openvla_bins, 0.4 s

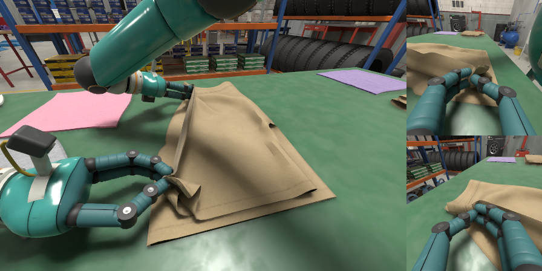R -51 -139 483, 74 -6 67, 62 46 -63, 0, tips 0 -3 142, 12 9 145, -12 6 146. L -58 67 215, 94 2 33, 26 59 -77, 0, tips 0 2 142, 12 -12 146, -12 -14 146. Base. Head -43 37. Camera 1045, 0 -80 -60

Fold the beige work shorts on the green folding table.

126 128 128 128 128 129 0 128 121 131 128 134 130 128 134 130 126 129 127 128 128 128 0 128 135 131 128 122 130 128 123 130 128 128 128 128 128
